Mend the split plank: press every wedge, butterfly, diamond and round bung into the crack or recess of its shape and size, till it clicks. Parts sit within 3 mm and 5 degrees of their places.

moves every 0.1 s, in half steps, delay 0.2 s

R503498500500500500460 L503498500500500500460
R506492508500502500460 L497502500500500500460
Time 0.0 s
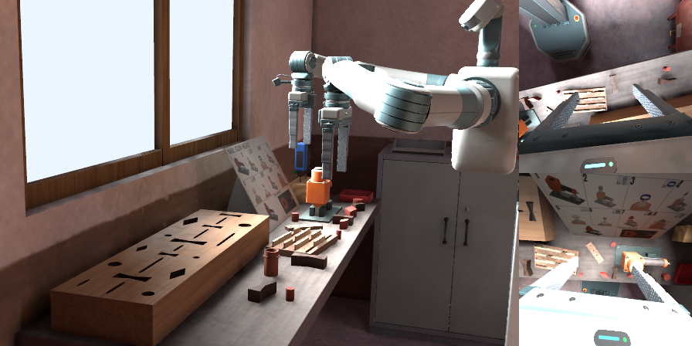C510 R536570771500600500537500593128e593513833 L553575663500600500462500407128e579524584

R513482518500504500460 L488510497500498500460
R528476542500510500475 L467526492500496500460
R544480570500516500500 L445546486500494500465
R559488593500524500500 L434568484498494501500
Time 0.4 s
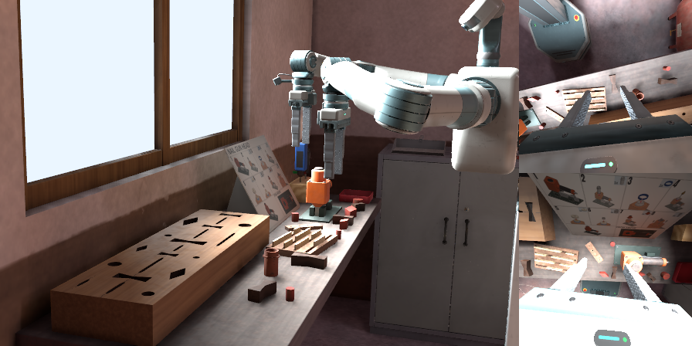C510 R537569773500600500539500592075e594513834 L551576663500600500463500407056e579524584

R569494611500528500500 L432584485500494503500
R575496619500530500500 L449596488
R579498621500530500500 L468600491500496503500
R580498622500530500500 L486602495
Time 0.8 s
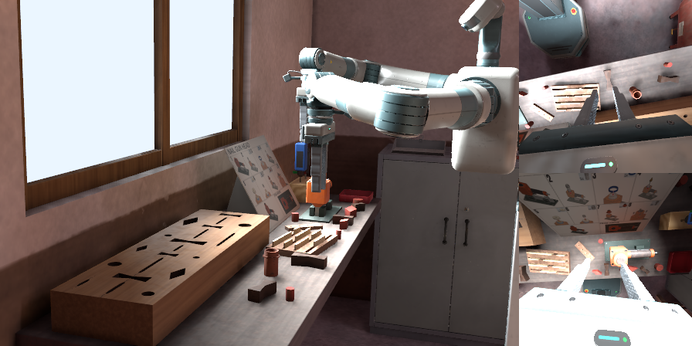C510 R545567787500600500550500587073e602512846 L541587661501600500466500406035e578526585

R580498622500530500500 L496602498
R578498624499532498500e600506585 L500602500
R578498624500532497500e602504579 L503602500
R577498622500532497500e606506574 L503596500
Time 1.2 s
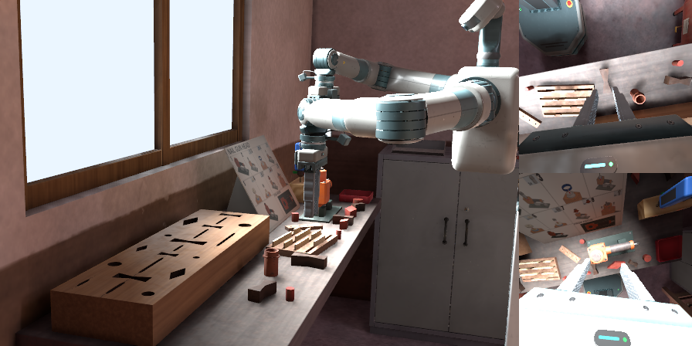C510 R558567806499600500564501577073e617513863 L538603660500600500467500406035e578530585

R577498622502530499500e608504567 L504586502
R577498622500530500500 L503568500
R578498624500530500500 L503546500
R578500624500532500500 L503526500
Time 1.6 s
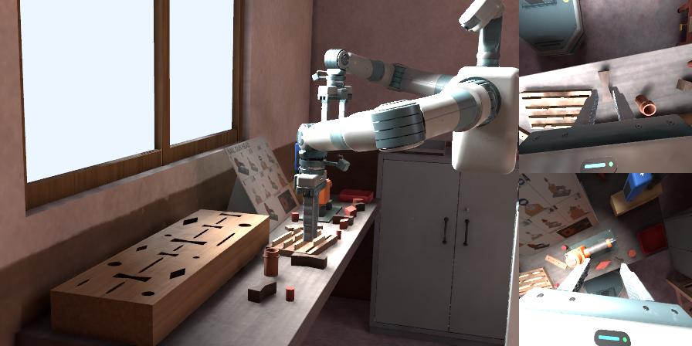C510 R570567826500600500576500565073e634514875 L538619660500600500467500406035e577534586

R577500622502532499500
R577500622502530499500
R577498622502530499500
R577498622500530500500e611510526
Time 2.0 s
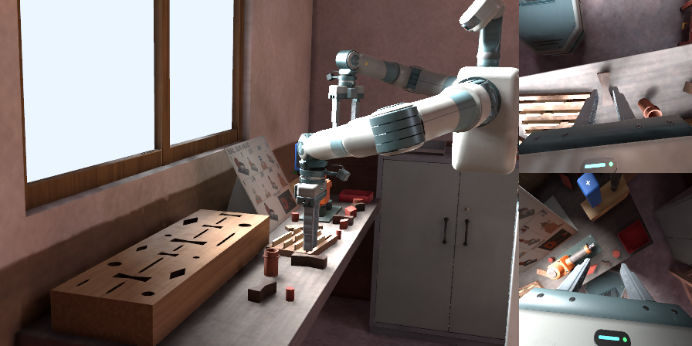C510 R582567845499600500586501551073e654516884 L538624660500600500467500406035e577536586

R577498622500532500500e606506519
R577498622500532500500
R577498622502532499500
R575498616502530499500
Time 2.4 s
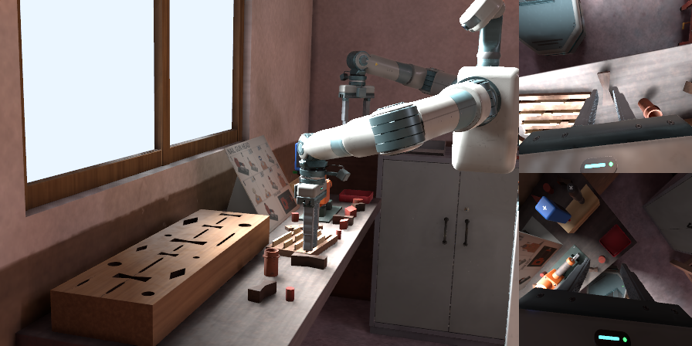C510 R594567865499600500594501535073e672518888 L538624660500600500467500406035e577536586

R570498610502528499500
R558500589500522500500
R542498564502516499500
R524498537
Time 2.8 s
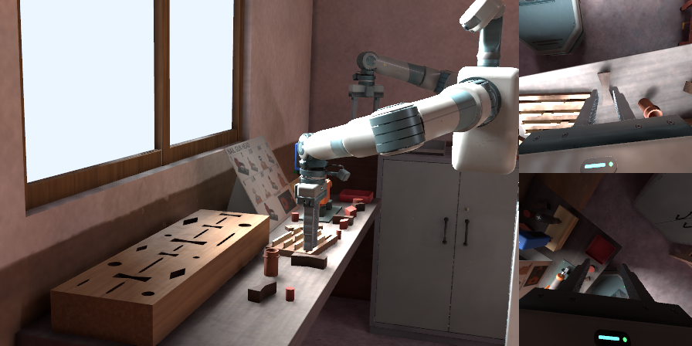C510 R606567883500600500598500519073e687520889 L538624660500600500467500406035e576536586

R512498516502504499500
hold
hold
L502498499
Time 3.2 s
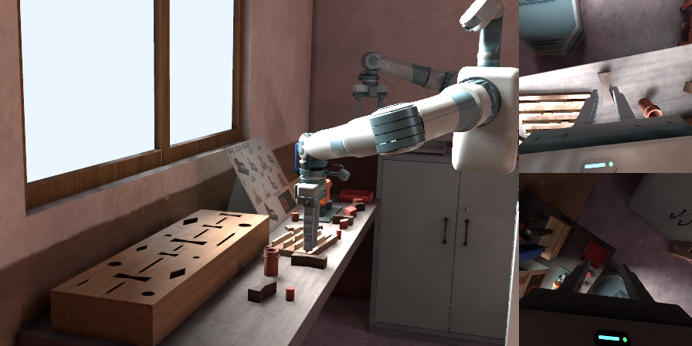C510 R610567889500600500599500514073e692521889 L538624660500600500467500406035e576536586

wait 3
R503496498 L502498499
L502496499
R503496498
hold
hold
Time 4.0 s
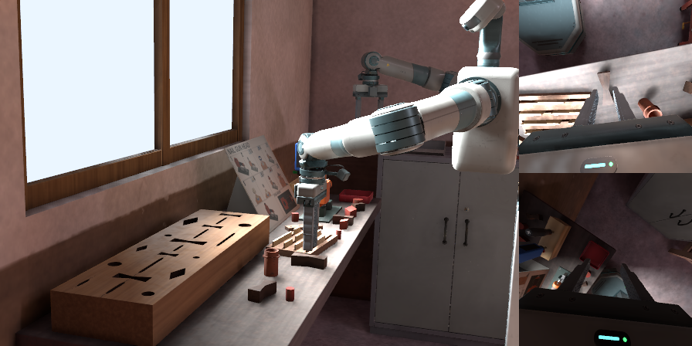C510 R610567889500600500599500514073e692521889 L538624660500600500467500406035e576536586

L502500499
L500508497
L500520497502502499500
L500530497
L499536498
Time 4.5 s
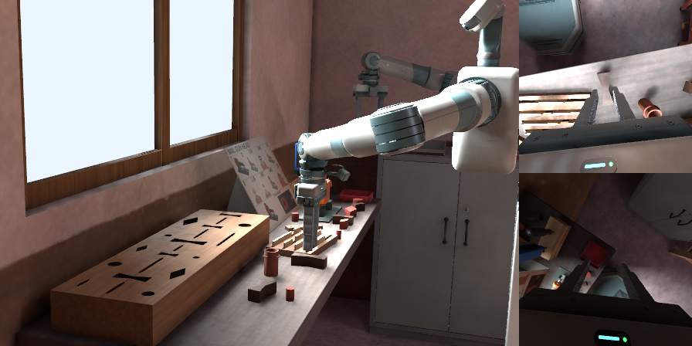C510 R610567889500600500599500514073e692521889 L538624660500600500467500406035e577536586

L500534497e490508510
L502526499e490504510
L502516499
hold
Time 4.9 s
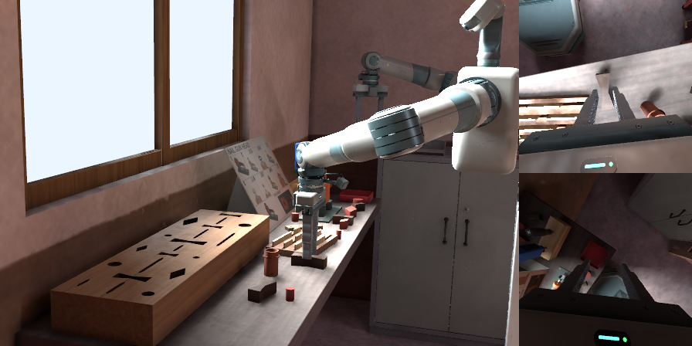C510 R610567889500600500599500514073e692521889 L538630660501600500466501406035e576538587

L502502499
L502500499500500500465
L502498499
hold
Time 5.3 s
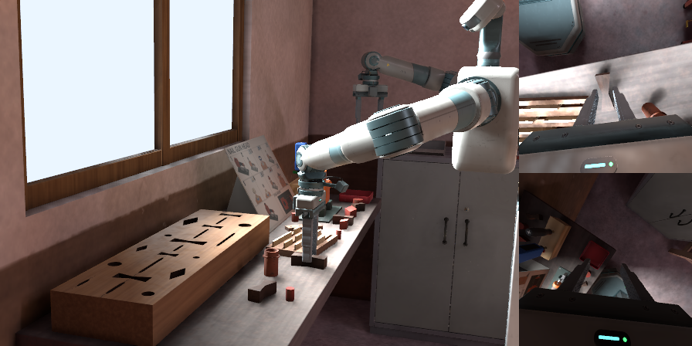C510 R610567889500600500599500514073e692521889 L538631660500600500466501406035e575538587

hold
L502496499
L502486499
L499468498
L486440495
L468416491
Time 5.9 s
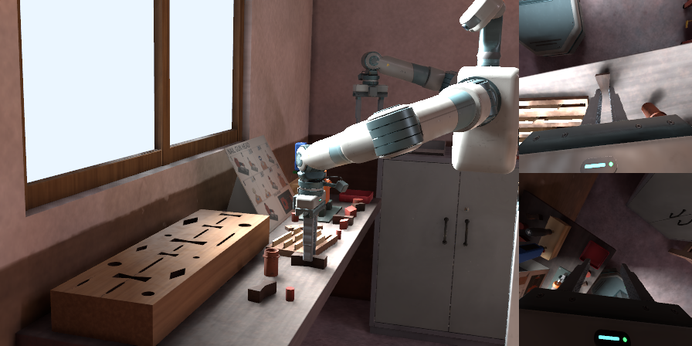C510 R610567889500600500599500514073e692521889 L538631659501600500466501406018e576538587

L444402484500498503500
L422400475
L403404469
L394414466501498502500
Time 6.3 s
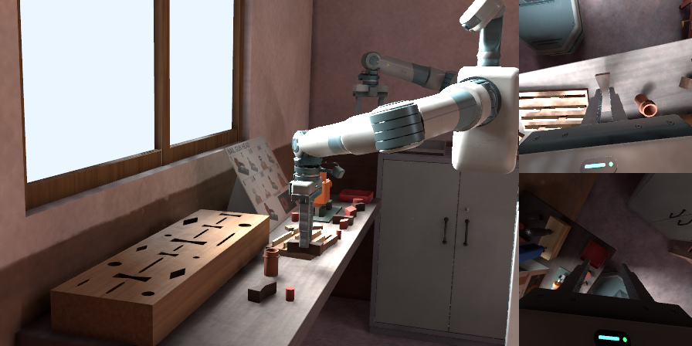C510 R610567889500600500599500514073e692521889 L534620658500600500467501406018e576535586

L384434464
L377458461501498504500e461490531
L372478460
L369490460499498506500
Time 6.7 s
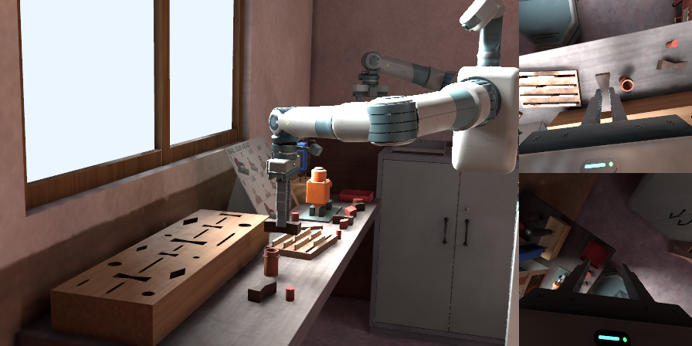C510 R610567889500600500599500514073e692521889 L517606654500600501468501405018e573532589

L368494458499498506500
L369498457499496506500
L369500457
L370500459499498506500
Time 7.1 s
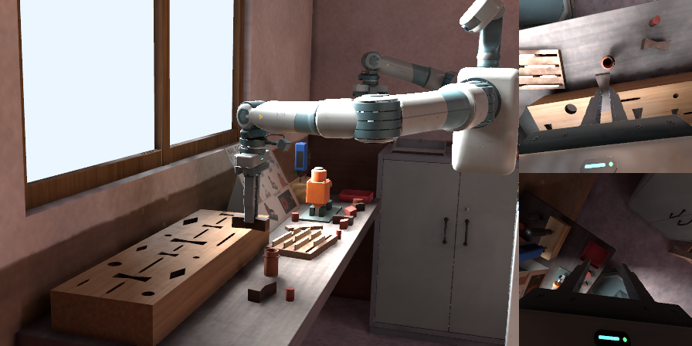C510 R610567889500600500599500514073e692521889 L496603648498600502468501405018e566532596

L372500460499498506500
L380502462499498506500
L403512469
L428522476
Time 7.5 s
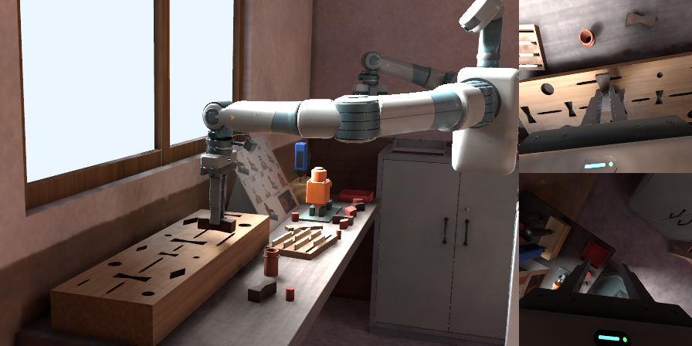C510 R610566889500600500599500514073e692521889 L475603642497600502470502405018e556533607

L459526485
L480524490
L495516496
hold
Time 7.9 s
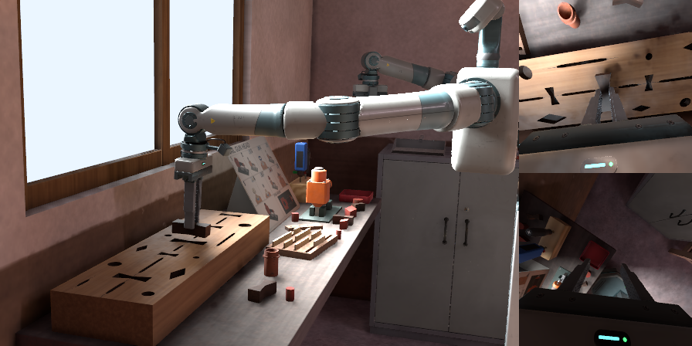C510 R610567889500600500599500514073e692521889 L461606638496600503470501405018e548535619

hold
hold
hold
hold
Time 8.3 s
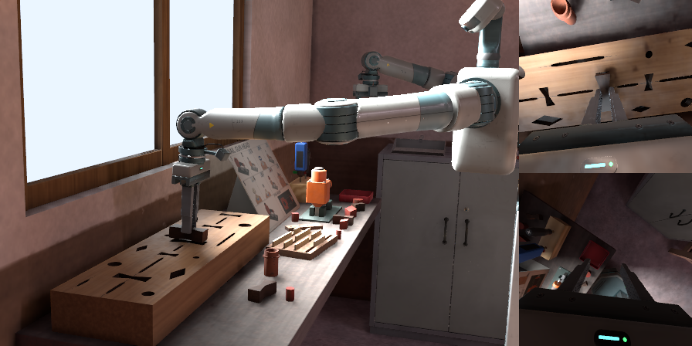C510 R610566889500600500599500514073e692521889 L460608637495600502470500404018e548536620

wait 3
L503502500
L504506502500498503500
L506510501
L507512500e500500500
L503512498499500496500e486498525
L502510499497500490500e472498550
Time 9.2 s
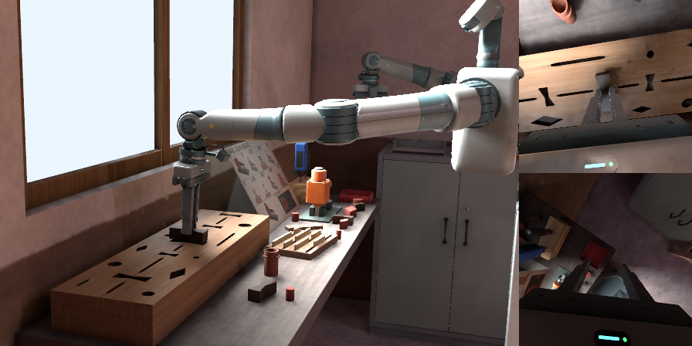C510 R610567889500600500599500514073e692521889 L460609638494600502471500404018e548536620

L500514500496500488500e473508557
L501516502
L503518500
L504524499
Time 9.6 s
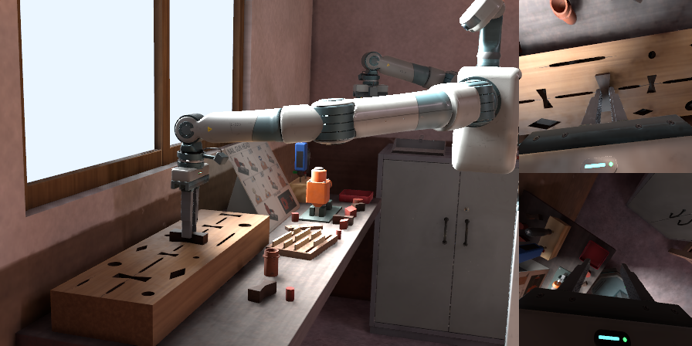C510 R610567889500600500599500514073e692521889 L460611638498600501471500404018e546536624

L504526499
L504528499
L503534500
L503534500
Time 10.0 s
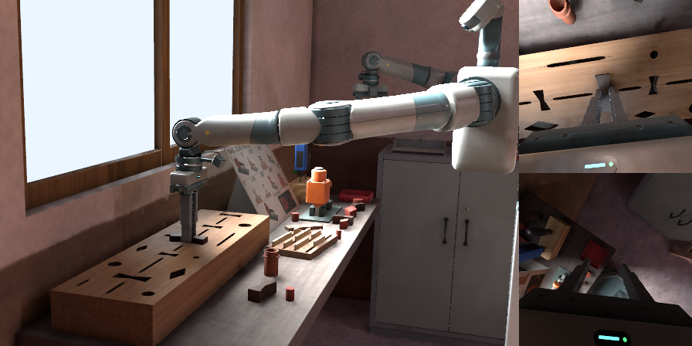C510 R610566889500600500599500514073e692521889 L460614638499600500471500404018e545537626

L504516499
L504498499
L504494499
hold
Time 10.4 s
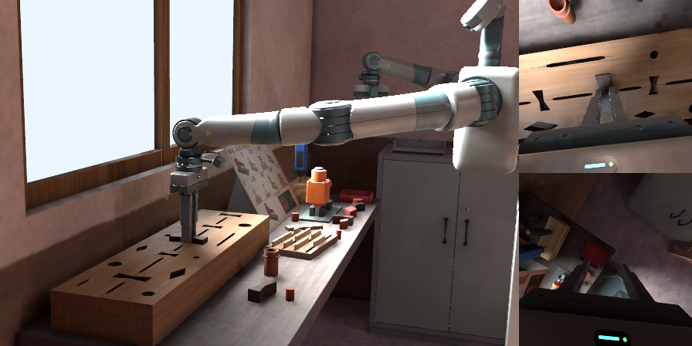C510 R610567890500600500599500514073e692521889 L460614638499600500471500404018e544538627

hold
hold
hold
hold
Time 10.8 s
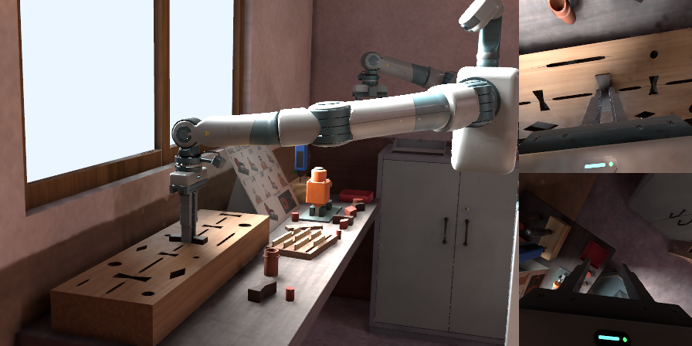C510 R610567889500600500599500514073e692521889 L460614638500600500471500404018e545538626

L503492500500500500510
hold
hold
hold
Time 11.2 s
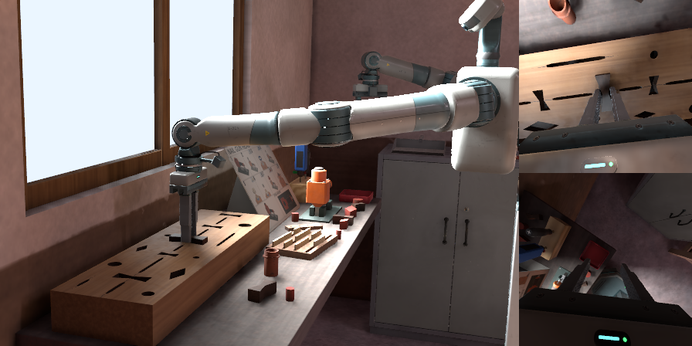C510 R610566889500600500599500514073e692521889 L460613638500600500471500404028e545538626

L503492500
L503480500
L507464502
L512452509
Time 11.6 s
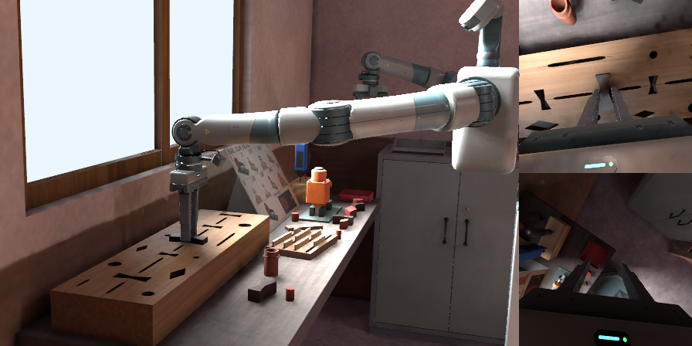C510 R610567889500600500599500514073e692521889 L460613638500600500471500404028e545537626

L527456527500500500507
L545470554e517484465
L566486580e522490456
Re497494500 L584494597
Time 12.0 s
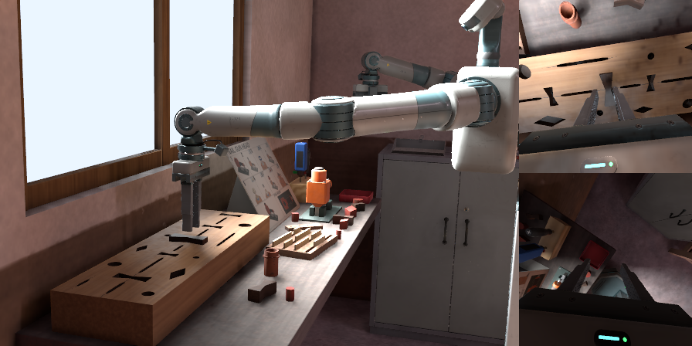C510 R610567889500600500599500514073e692521889 L462606640499600500471500404035e546535623

L593498610
L598496617
L599500618
L600500620
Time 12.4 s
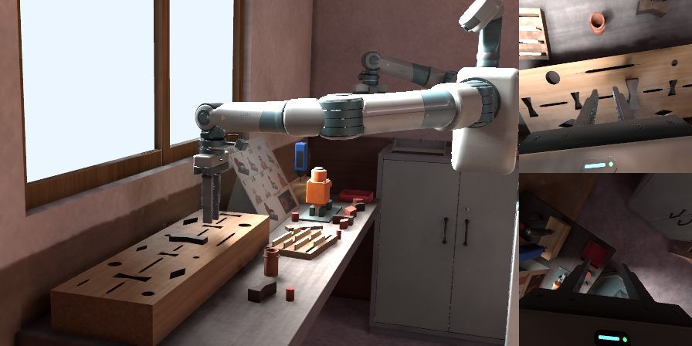C510 R610566889500600500599500514073e692520889 L475605655499600499471499404035e550533615

L599500618
L599498618503502498500
L599498618
L599498618
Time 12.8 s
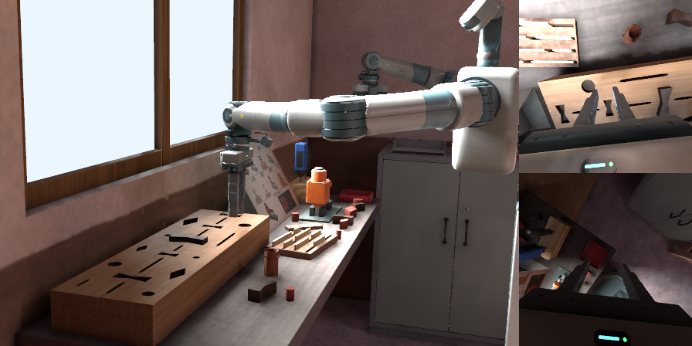C510 R610567889500600500599500514073e692520889 L490605674499600499471499404035e551533614

L598500619e475506543
L598500619e471502551
L596498618
L598498617
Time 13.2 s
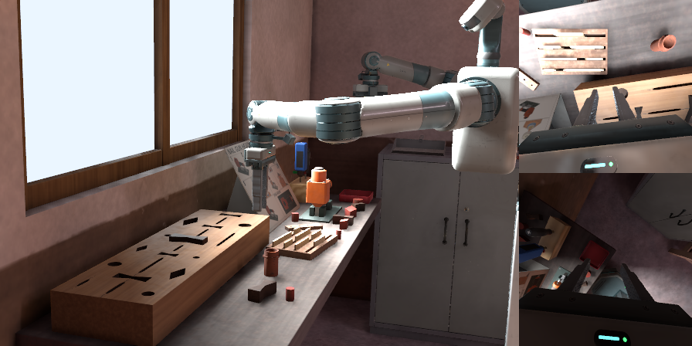C510 R610567889500600500599500514073e692520889 L506605693499600500470499404035e549535618

L598498617
L598498617
L598500617
L598500617
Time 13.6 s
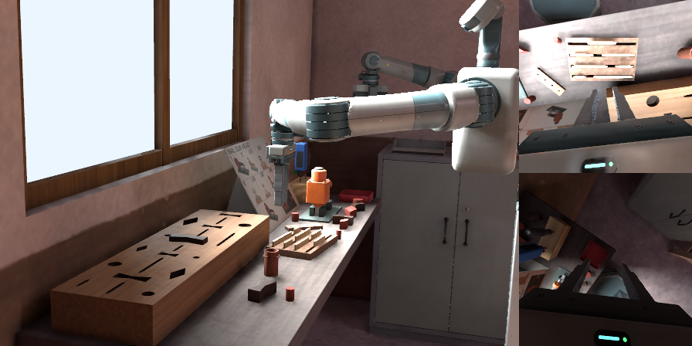C510 R610567889500600500599500514073e692520889 L521605712499600500470500404035e544535627

L598500617e468506608
L597498615e471506613
L596504613
L596516613
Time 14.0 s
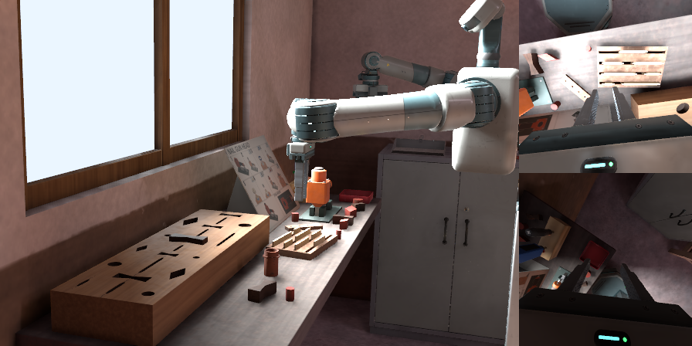C510 R610567890500600500599500514073e692520889 L537605730500600500470500404035e539538643

L594534612
L591552607502502499500
L588566604
L586574601
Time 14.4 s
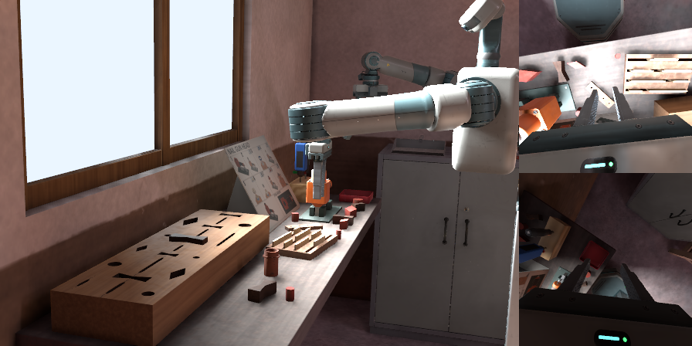C510 R610567890500600500599500514073e692520889 L552608749500600500470499405035e536540663

L586568601e520550622
L584556597
L573538586
L553522563
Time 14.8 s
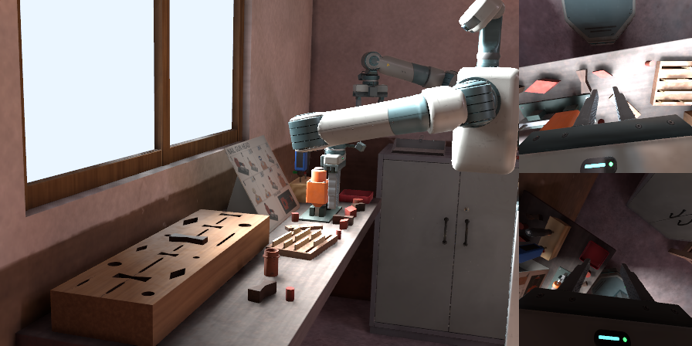C510 R610567890500600500599500514073e692520889 L566620765500600500470500405035e537549682

L534508537
hold
hold
hold
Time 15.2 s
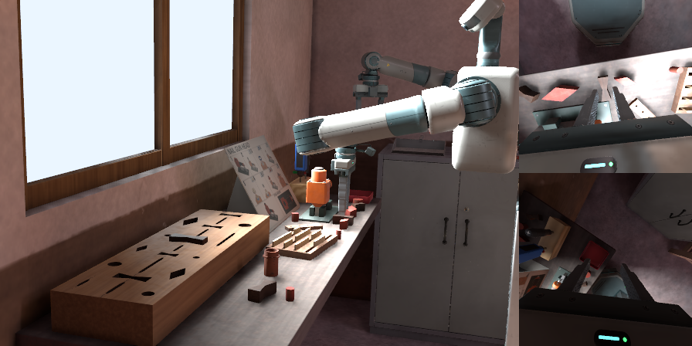C510 R610567890500600500599500514073e692520889 L574624775500600500470500405035e541553696

L502498499
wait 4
L499498496
hold
hold
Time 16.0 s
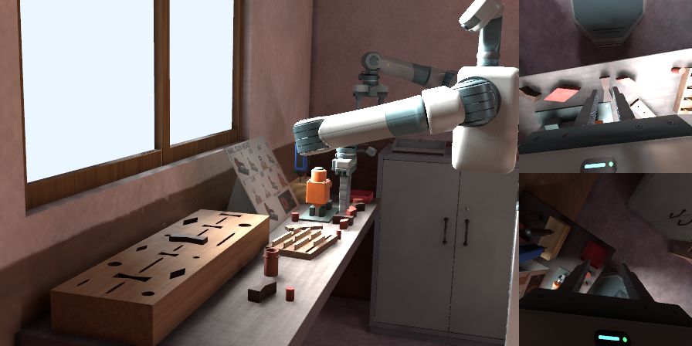C510 R610567890500600500599500514073e692520889 L575624776500600500469500405035e541553697

hold
L499508498
L498518497
L498530497
L498534497
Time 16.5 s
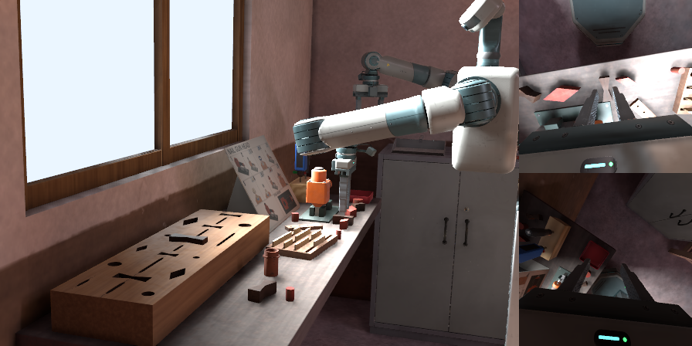C510 R610567890500600500599500514073e692520889 L574624775500600500469500405035e541553697

L500530497
L502524499
L502514499
hold
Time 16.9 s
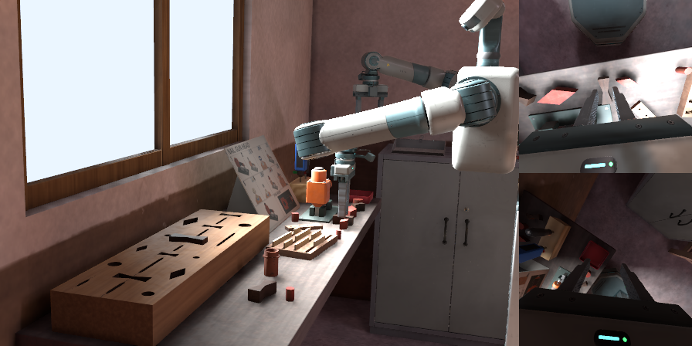C510 R610567890500600500599500514073e692520889 L574629775500600500469500405035e542556696

hold
L500498497500500500465
hold
hold
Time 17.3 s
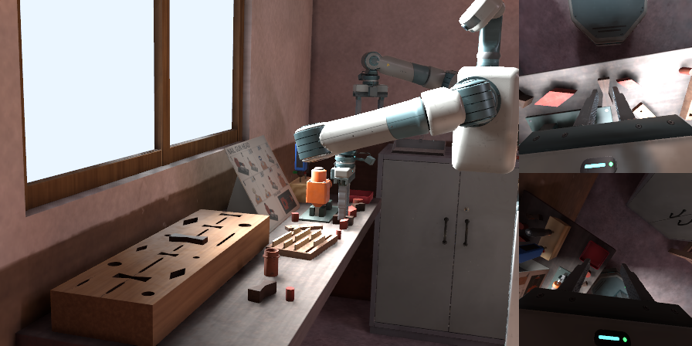C510 R610567890500600500599500514073e692520889 L574631775500600500469500405035e542558696

hold
hold
L503486498
L500468497
L496438495
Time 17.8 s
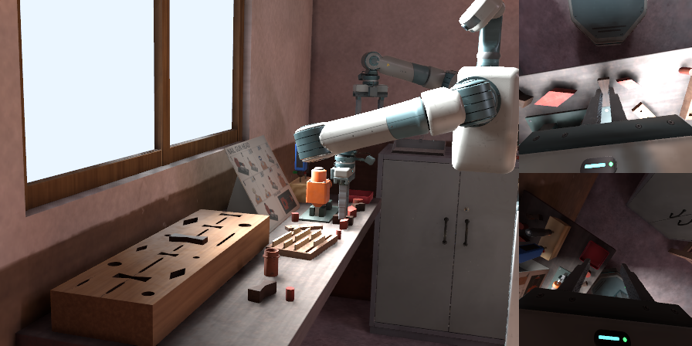C510 R610567890500600500599500514073e692520889 L574631775500600500469500405017e542558696

L487412489e484444495
L468396474
L446390457500500503500
L430394445
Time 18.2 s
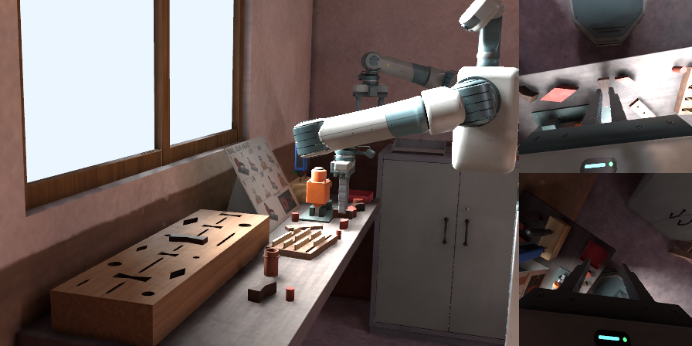C510 R610567890500600500599500514073e692520889 L573624775500600500470500405017e541553696

L415402435
L408416429
L399432423500500503500
L392456418
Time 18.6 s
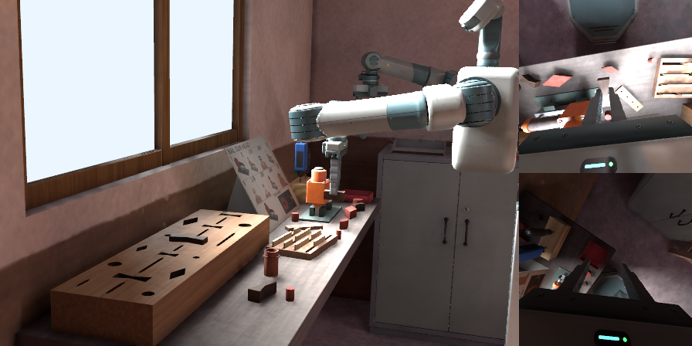C510 R610567890500600500599500514073e692520889 L563607768499600500470500405017e537542687

L388476416501498504500e497476401
L387490414
L386496415
L387498414501500504500
